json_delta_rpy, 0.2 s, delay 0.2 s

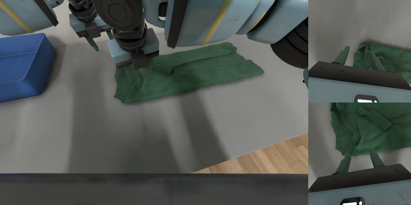R 514 46 131, 29 -2 -96, 33 -94 12, 56. L 667 195 127, 29 -4 -96, 26 -96 11, 59. Base. Head 0 56. Camera 217 0 390, 56 0 -83, 0 -100 0

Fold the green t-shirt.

{"right": {"position": {"x": -6.2, "y": 17.8, "z": -14.9}, "rotation": {"roll": 0.3, "pitch": 0.0, "yaw": 1.8}}, "left": {"position": {"x": 3.8, "y": -11.3, "z": -15.6}, "rotation": {"roll": 0.0, "pitch": 0.1, "yaw": -1.7}, "grip": 0.58}}
